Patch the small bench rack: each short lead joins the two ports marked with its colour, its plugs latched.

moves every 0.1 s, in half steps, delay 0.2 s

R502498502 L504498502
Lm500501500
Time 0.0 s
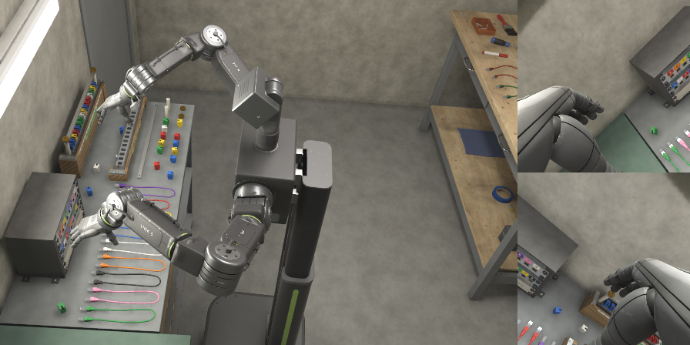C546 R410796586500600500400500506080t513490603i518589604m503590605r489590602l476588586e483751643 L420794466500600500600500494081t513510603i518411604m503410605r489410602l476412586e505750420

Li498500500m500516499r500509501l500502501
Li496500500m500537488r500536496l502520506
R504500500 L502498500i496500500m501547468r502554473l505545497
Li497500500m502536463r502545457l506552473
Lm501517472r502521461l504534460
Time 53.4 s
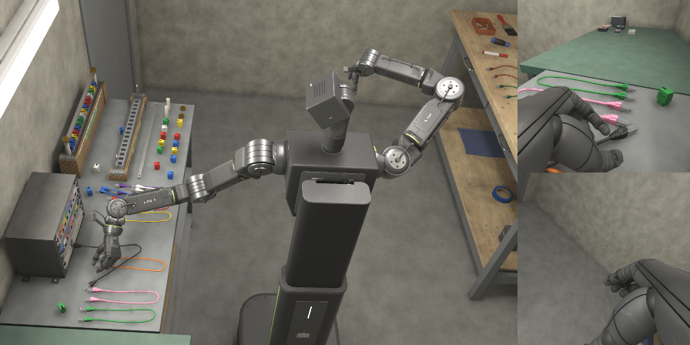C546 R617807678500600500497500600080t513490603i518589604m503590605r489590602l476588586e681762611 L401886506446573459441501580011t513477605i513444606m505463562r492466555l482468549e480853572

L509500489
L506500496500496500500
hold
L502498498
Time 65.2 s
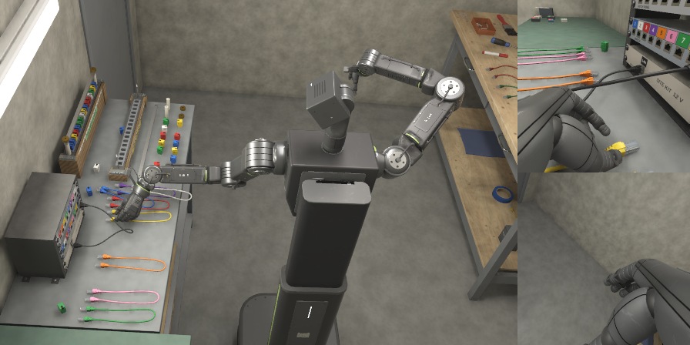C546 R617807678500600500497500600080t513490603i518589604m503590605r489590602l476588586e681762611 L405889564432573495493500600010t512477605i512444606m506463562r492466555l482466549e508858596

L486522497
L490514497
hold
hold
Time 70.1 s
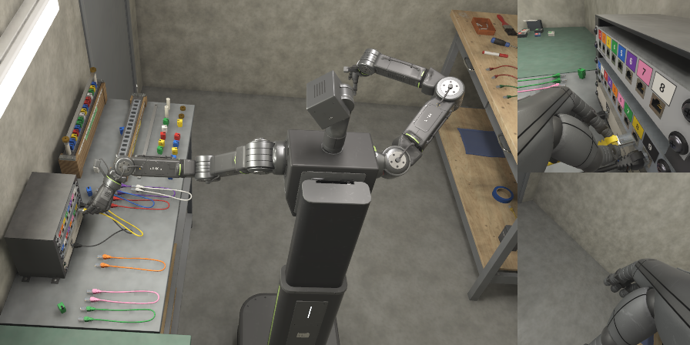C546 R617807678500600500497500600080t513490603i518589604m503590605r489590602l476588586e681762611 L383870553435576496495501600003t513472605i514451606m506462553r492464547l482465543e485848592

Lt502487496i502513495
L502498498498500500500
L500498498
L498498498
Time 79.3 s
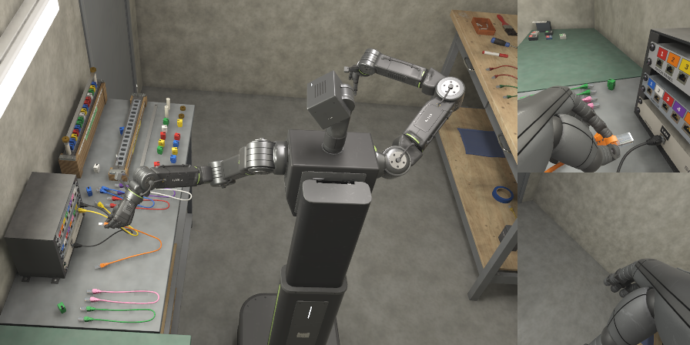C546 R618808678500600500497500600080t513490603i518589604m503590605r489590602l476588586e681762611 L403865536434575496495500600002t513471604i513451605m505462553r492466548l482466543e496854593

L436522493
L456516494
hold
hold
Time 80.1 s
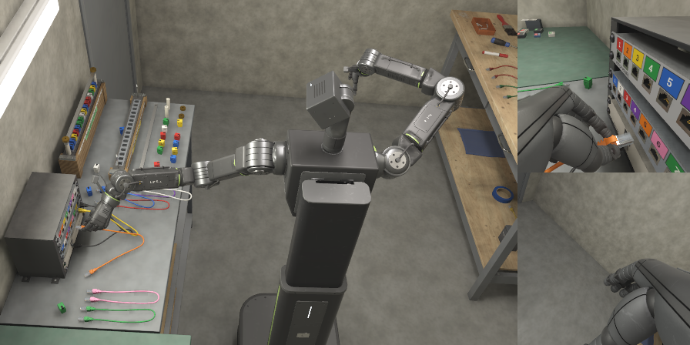C546 R617807678500600500497500600080t513490603i518589604m503590605r489590602l476588586e681762611 L386870535434575496495500600002t513471604i513451605m505462553r491465547l482465543e483850586

hold
L498496496500502500500t502481493i503517493r500499499
L492496496498504500500t502483494i503515494
L490496497t502484495i502514495
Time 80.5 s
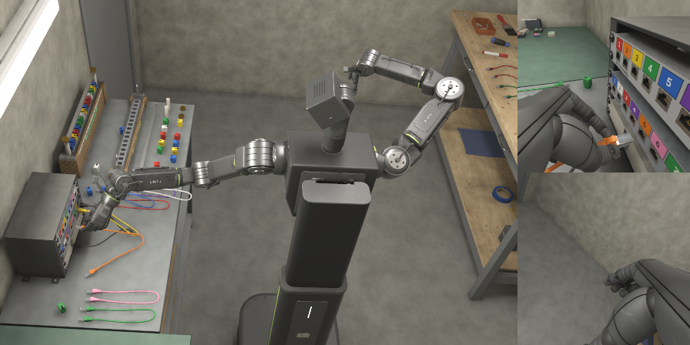C546 R617807678500600500497500600080t513490603i518589604m503590605r489590602l476588586e681762611 L385870535434575497495500600002t513471604i513451605m505462553r491465547l482465543e483850586

L490498497500504500500t502485495i502513495
L494498498t502486495
Lt502487495i502513495
hold
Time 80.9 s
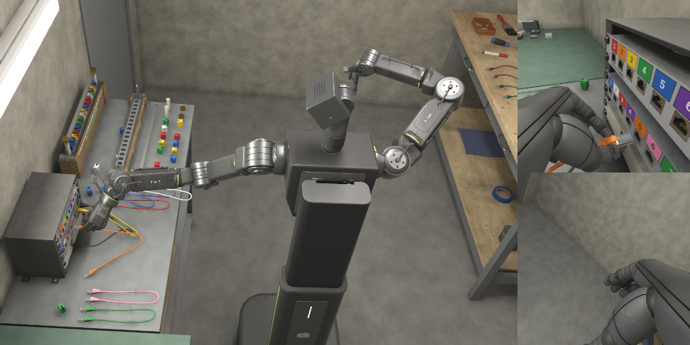C546 R617807678500600500497500600080t513490603i518589604m503590605r489590602l476588586e681762611 L384870535434575497497501600002t513471604i513450605m505462552r491464547l482465543e482849585

Lt501488496i502512496
hold
hold
L502498498498500500500
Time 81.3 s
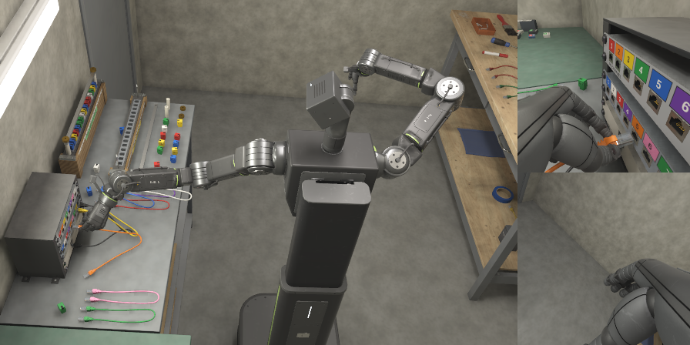C546 R617807678500600500497500600080t513490603i518589604m503590605r489590602l476588586e681762611 L383870535434575498497501600003t513471604i513451605m505462552r491464547l482465543e482849585

L500498498496502498500
L498498498
L496498498
L496498498
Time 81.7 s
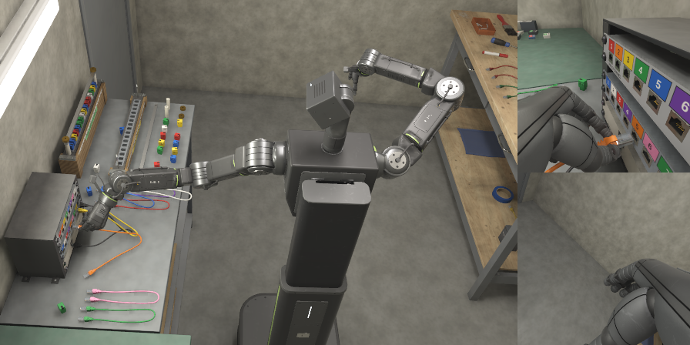C546 R617807678500600500497500600080t513490603i518589604m503590605r489590602l476588586e681762611 L383870535434575497498501600003t513471604i513450605m505462552r491464547l482465543e482849585

L494498498
L492498498
L490498499
L488496499
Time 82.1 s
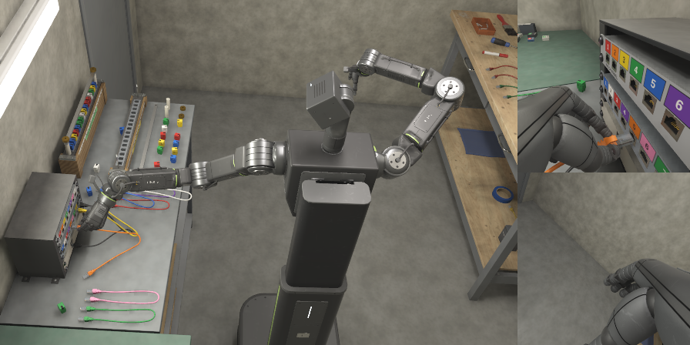C546 R617807678500600500497500600080t513490603i518589604m503590605r489590602l476588586e681762611 L382870535435576497498503600003t513471604i513450605m505462552r491464547l482465543e481849584

L488498499
L488496499
L488496499
L490498499
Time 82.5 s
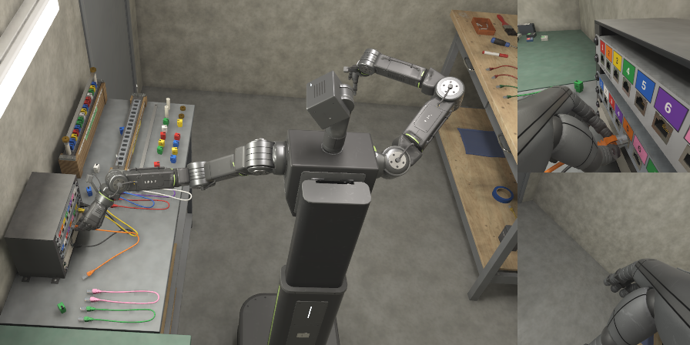C546 R617807678500600500497500600080t513490603i518589604m503590605r489590602l476588586e681762611 L380870535435576497498503600003t513471604i513450605m505462552r491464547l482465543e480848583

L498498498
L506498498
hold
hold
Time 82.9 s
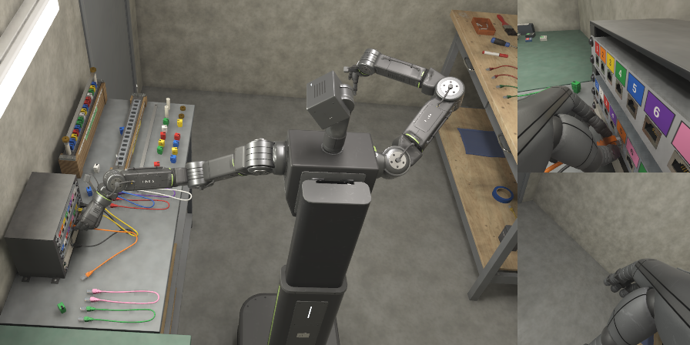C546 R617807678500600500497500600080t513490603i518589604m503590605r489590602l476588586e681762611 L379869535435576497498502600003t512471604i513450605m505462552r491464547l482465543e478847583

hold
hold
L510492497t501491497i502509497
L516486497t500497499i500503499
L526474495t500501500i500499500e515510509
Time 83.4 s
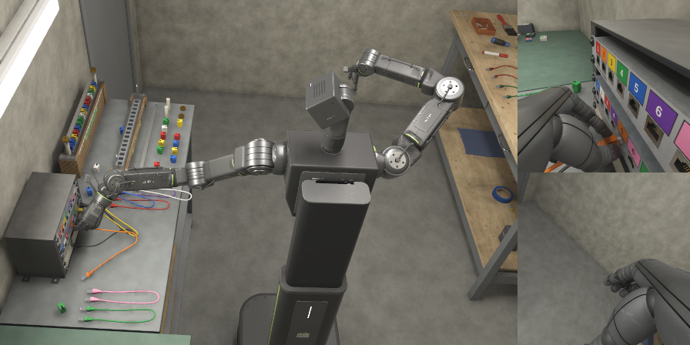C546 R617807678500600500497500600080t513490603i518589604m503590605r489590602l476588586e681762611 L379869535435576497498502600003t513471604i513450605m505462552r491464547l482465543e479847583

L537466488i499499500
L546474468t500502500i500497500
L549494443500500502500t499505500i499494500m500500502r500500501l500501503
L556518419500500502500m500502504r500502505
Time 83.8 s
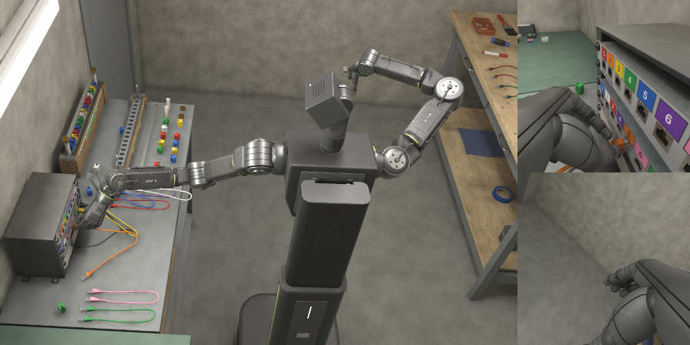C546 R617808678500600500497500600080t513490603i518589604m503590605r489590602l476588586e681762611 L382866535435576497498502600003t513472604i513450605m505462552r491464547l482465543e481849584

L561536401502500502500m500501507r500501504l501502503
L568550390502500502500i500499500m500501503r500501506l501501504
L572556386502500504500m500502504
L574560384m500501503r500501504l500500503e543546442
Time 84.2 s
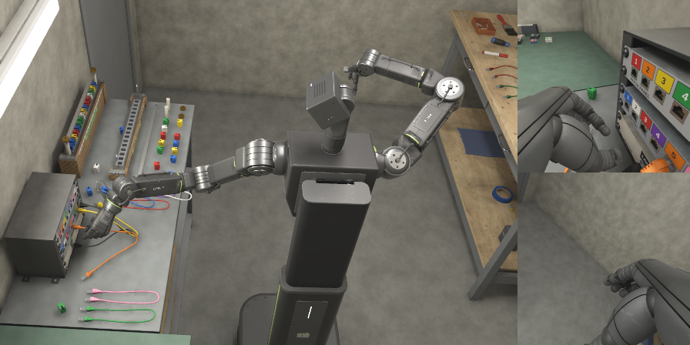C546 R617807678500600500497500600080t513490603i518589604m503590605r489590602l476588586e681762611 L390868524434575498499502600010t513476604i512444605m505463556r491466550l482466546e484853582

L574560384r500500502
L568556390500500502500r500500501
L563552401m500499501
L552544417502500502500m500499501
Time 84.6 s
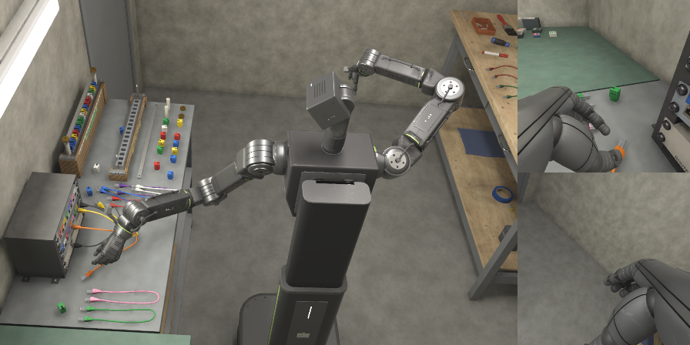C546 R617807678500600500497500600080t513490603i518589604m503590605r489590602l476588586e681762611 L401877507433574499499501600010t513477604i513444605m505465560r492466555l482467550e491860574

L543534434m500499501
L528522456m500499501
L515510477500498502500
hold
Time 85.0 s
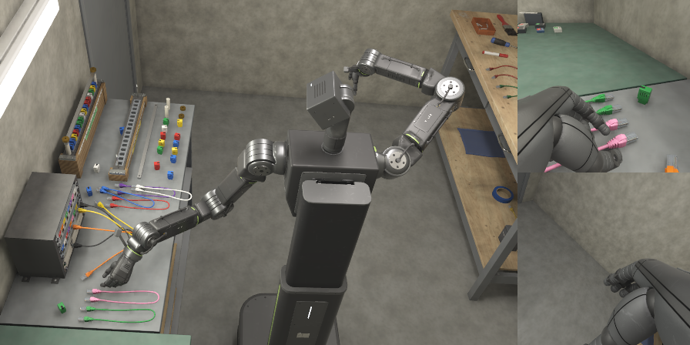C546 R617807678500600500497500600080t513490603i518589604m503590605r489590602l476588586e681762611 L409884494432574500500500600010t513477604i513444605m505464561r492466555l482467550e496864565

hold
L502500498500500500500
hold
hold
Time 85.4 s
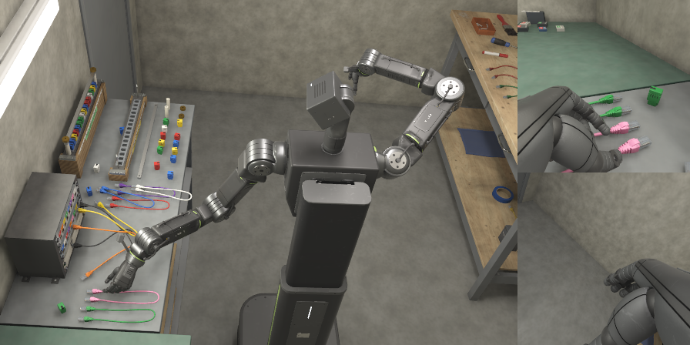C546 R617808678500600500497500600080t513490603i518589604m503590605r489590602l476588586e681762611 L411886490432573499499500600011t513477604i513444605m505463562r492466555l482467550e497865563

L492506496500498500500
L480512495500496500500
L468518496500494500500
L462520494500494500500
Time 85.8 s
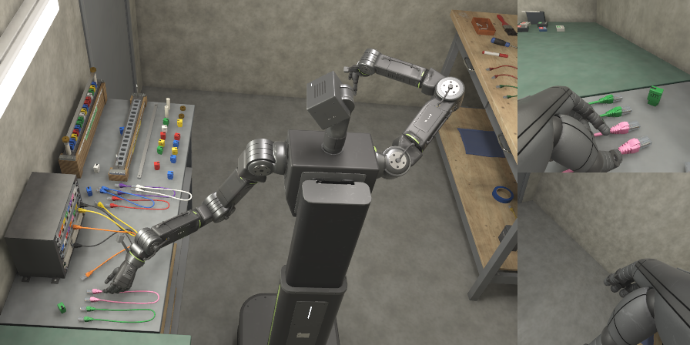C546 R617807678500600500497500600080t513490603i518589604m503590605r489590602l476588586e681762611 L411887489432573499499500600011t513477604i513444605m505463562r492466555l482467550e497865563

L464522494500494500500
L470522494
L478520495500496500500
L484516497
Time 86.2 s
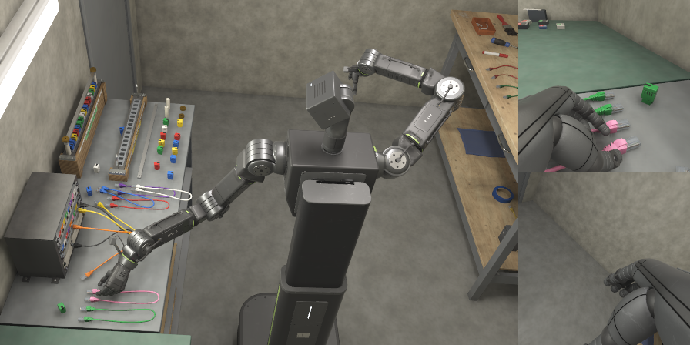C546 R617807678500600500497500600080t513490603i518589604m503590605r489590602l476588586e681762611 L405890489432573497495500600011t513477604i513444605m505463562r492466555l482467550e492863563

hold
hold
hold
L502500498t500498500i500503500
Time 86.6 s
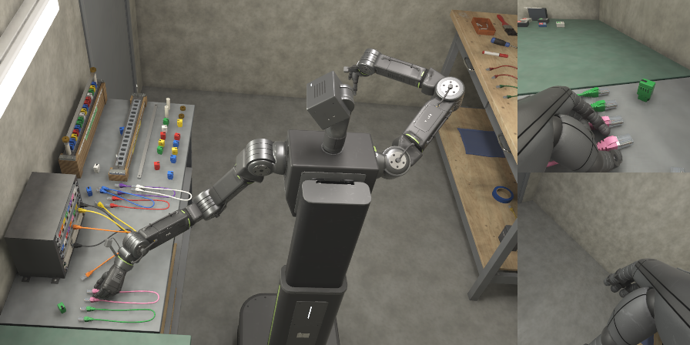C546 R617807678500600500497500600080t513490603i518589604m503590605r489590602l476588586e681762611 L402893488432573496494500600011t513477604i513444605m505463562r492466555l482467550e489861562

Lt500496500i500505500
Li500505500
Lt500496500i501506500
Lt500497500i501506500
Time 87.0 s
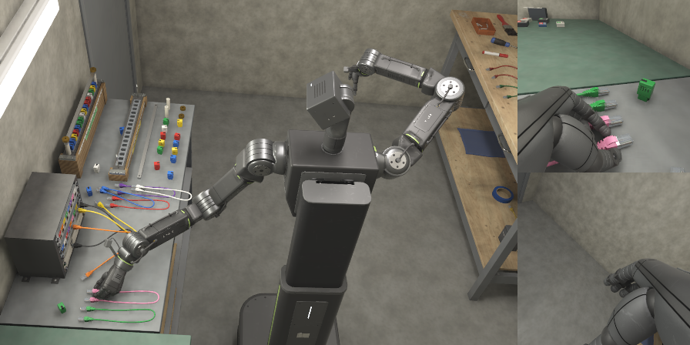C546 R617807678500600500497500600080t513490603i518589604m503590605r489590602l476588586e681762611 L402893488432573496494500600007t513475604i513447606m505463562r492466555l482467550e489861562

Lt500501500i500502499
Lt501492498i501509497m500500499r500500499l500500499
Lt502483494i503516493m500500497r500500497l500500498
L500498500t503477491i504520491l501500498
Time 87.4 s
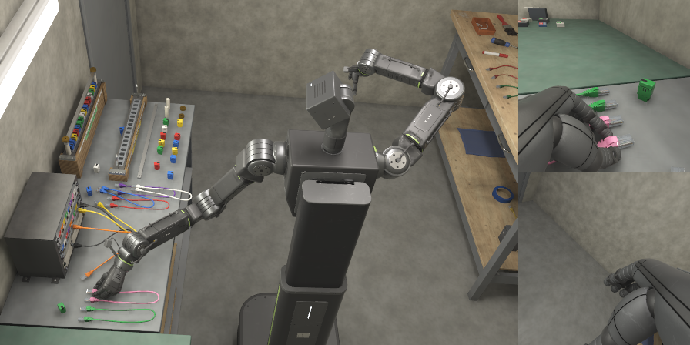C546 R617807678500600500497500600080t513490603i518589604m503590605r489590602l476588586e681762611 L402893488432573496494500600005t513474605i513450606m505463562r492466555l482467550e489861562

L500486502m500500497l501499498
L498474506i503521490m500500497r500500498l501499498
L495462518r500500498
L488454535500502498500m500500497r500500498l500500498
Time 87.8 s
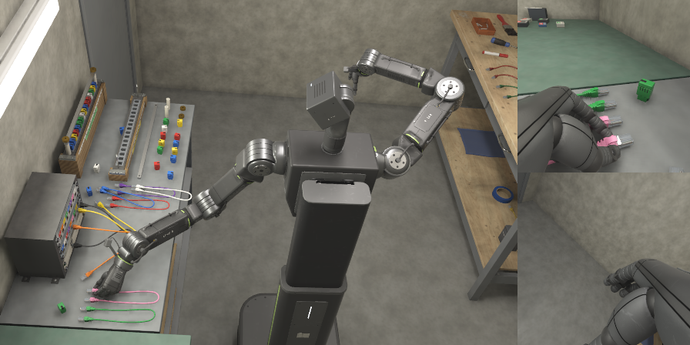C546 R617807678500600500497500600080t513490603i518589604m503590605r489590602l476588586e681762611 L402892489432573496494500600002t513472604i513452605m505463559r492466552l482467547e489861562

L479446553500504498500
L472438570m500500498r500500498l500500498e486484543
L466428584502506498500m500500498r500499498e485480549
L465422592502506496500e483476553
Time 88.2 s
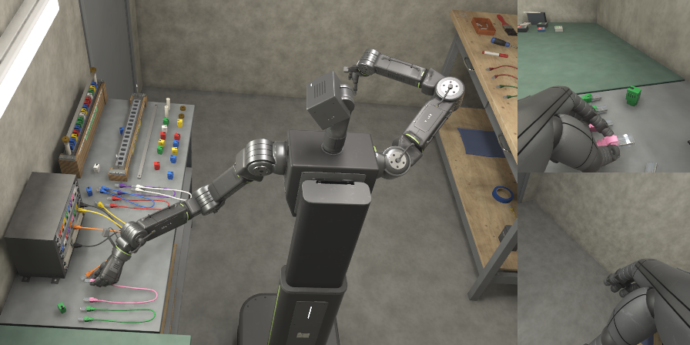C546 R617807678500600500497500600080t513490603i518589604m503590605r489590602l476588586e681762611 L400886493433574496495500600002t513472604i515452605m505463556r492466550l482466546e488860566

L463418598
L463418600500506496500m500499498r500499499l500499499
L461418602
L463424604500504498500
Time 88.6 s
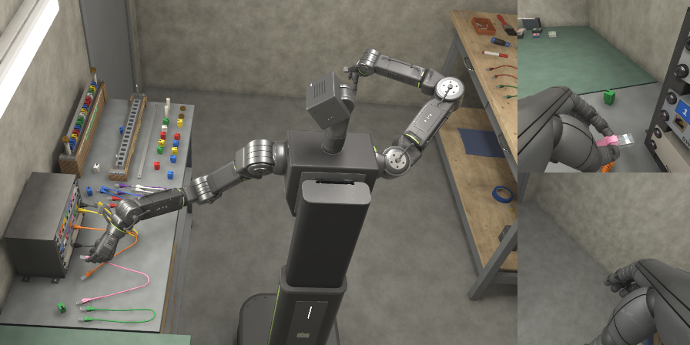C546 R617807678500600500497500600080t513490603i518589604m503590605r489590602l476588586e681762611 L394873510434575499498500600002t512472604i515452605m505463554r492465548l482466544e485856574

L466446606
L472472606502500500500t504479491r500499499l500500499
L479506595502496500500
L488532579500494502500
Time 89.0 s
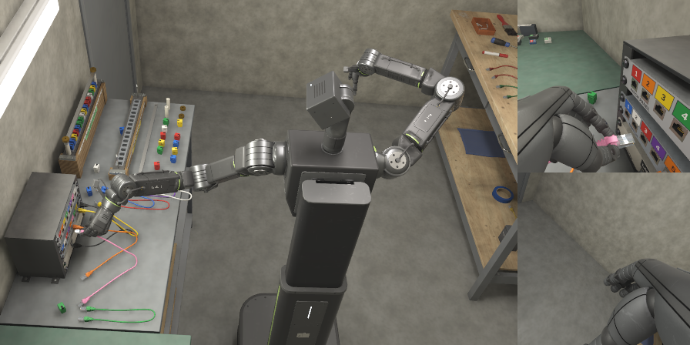C546 R617807678500600500497500600080t513490603i518589604m503590605r489590602l476588586e681762611 L388863527435576499499500600002t512472604i515452605m505462552r492464548l482465543e482850583

L493544558500492502500
L498544538
L501530520
L502516508t505479491
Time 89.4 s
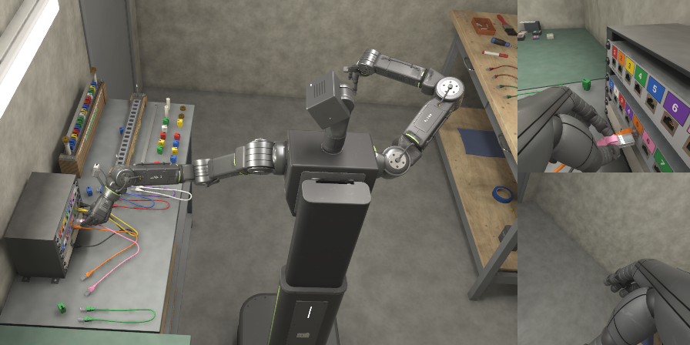C546 R617807678500600500497500600080t513490603i518589604m503590605r489590602l476588586e681762611 L386867539435576497496500600002t513471604i515451605m505462552r492464547l482465542e483849588

hold
L502500500
hold
hold
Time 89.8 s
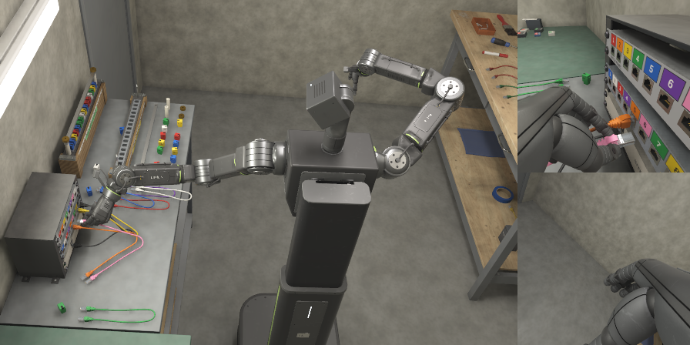C546 R617807678500600500497500600080t513490603i518589604m503590605r489590602l476588586e681762611 L385870541435576497495500600002t514471604i515451605m505462552r492464547l482465542e484849589

hold
L498500498500498500500t503481492i502520491
L494500496498496500500t503483494i501517493
L490500497t503485495i502516494
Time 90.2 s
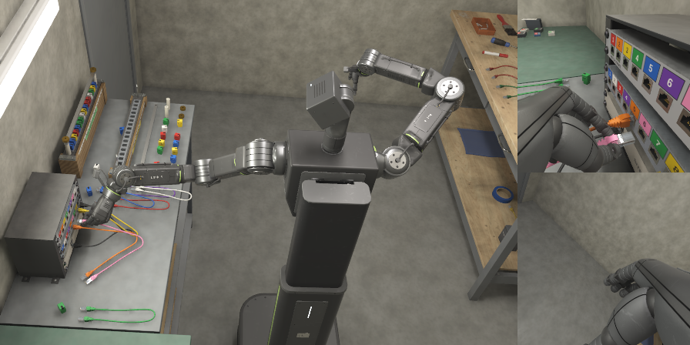C546 R617807678500600500497500600080t513490603i518589604m503590605r489590602l476588586e681762611 L385870541435576497495500600002t514471604i515451605m505462552r492464547l482465542e485849589

L490500499t502486495i503514494
L494498498t500487496i502514495
Lt500488496
Li500513495
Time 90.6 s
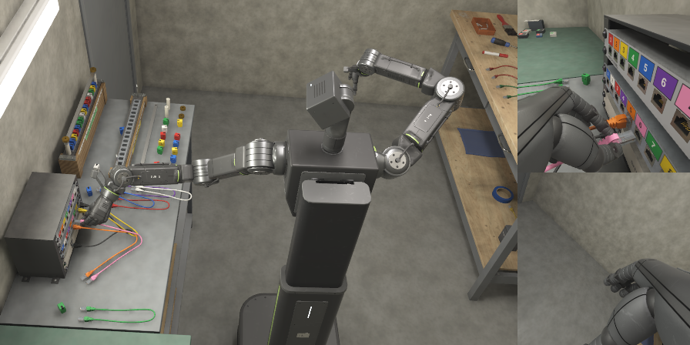C546 R617807678500600500497500600080t513490603i518589604m503590605r489590602l476588586e681762611 L384870541435576495493501600003t516472604i516451606m505462552r492464547l482465542e483849588

hold
Lt500489496i502512495
hold
hold
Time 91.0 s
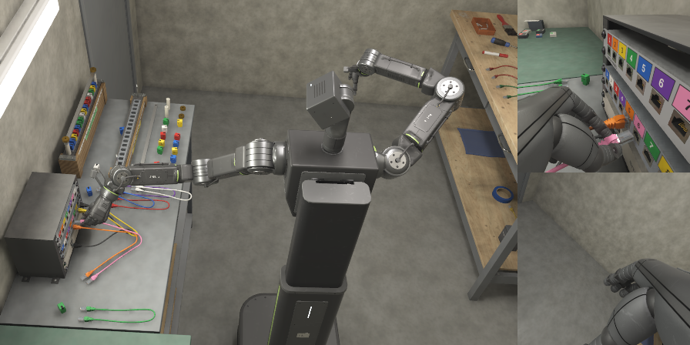C546 R617807678500600500497500600080t513490603i518589604m503590605r489590602l476588586e681762611 L384870541435576495493501600003t516472604i513451606m505462552r492464547l482465542e483849588

L504498498494508500500i502512496
L506498498486516499500
L508498498480522499500t499489497
L506498498480524499500
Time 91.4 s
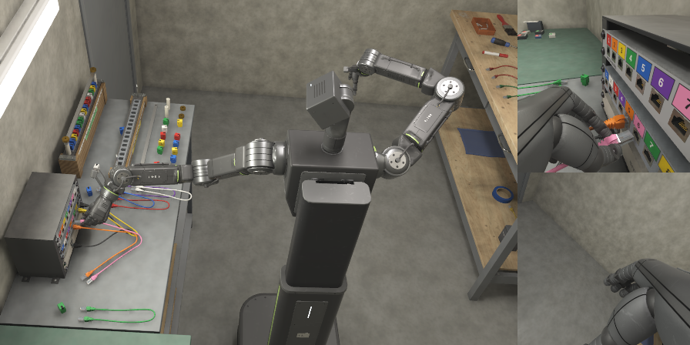C546 R617807678500600500497500600080t513490603i518589604m503590605r489590602l476588586e681762611 L384870541435576495495503600003t515472604i513451605m505462552r492464547l482465542e483849588

L502498498484518499500
L498498498
hold
L498498498
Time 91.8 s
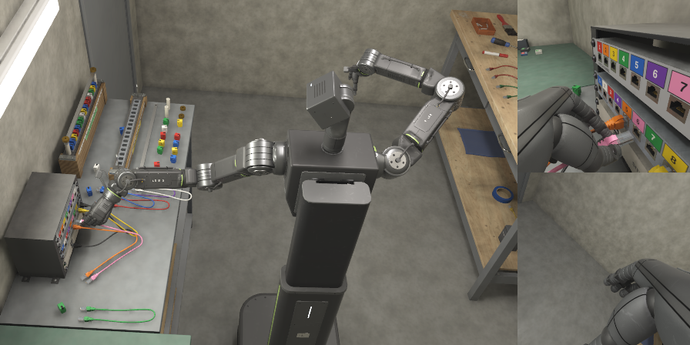C546 R617807678500600500497500600080t513490603i518589604m503590605r489590602l476588586e681762611 L384870541435576495507513599003t514472604i513451605m505462552r492464547l482465542e486852586

hold
hold
hold
L502498498502500502500
L500498498508496502500
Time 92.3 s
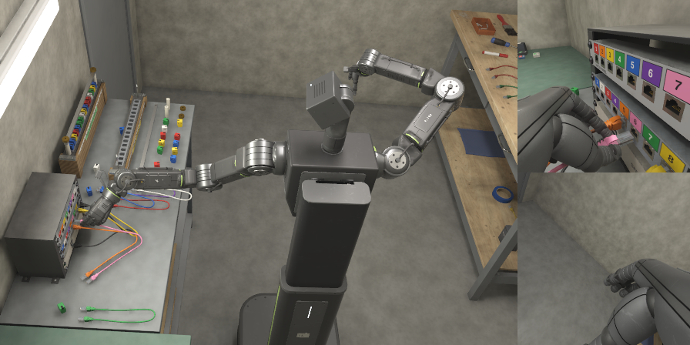C546 R617807678500600500497500600080t513490603i518589604m503590605r489590602l476588586e681762611 L383870541435576494508514599003t514472604i513451605m505462552r492464547l482465542e486853585

L500498496512494501500
L498498496512494501500
L496498496
L494498498
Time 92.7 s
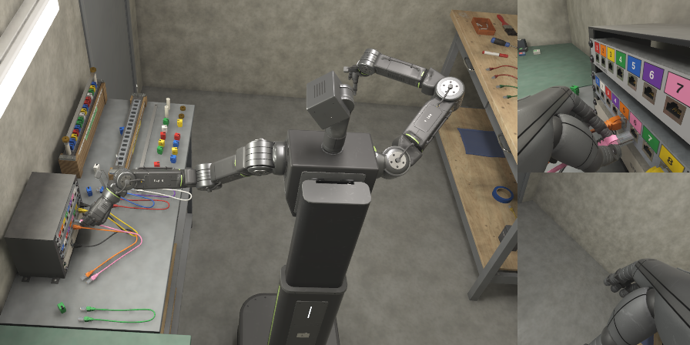C546 R617807678500600500497500600080t513490603i518589604m503590605r489590602l476588586e681762611 L383870541435575496506511599003t514472604i513451605m505462552r492464547l482465542e486852586

L494498498
L492498498t499489496
L490496499
L488496499
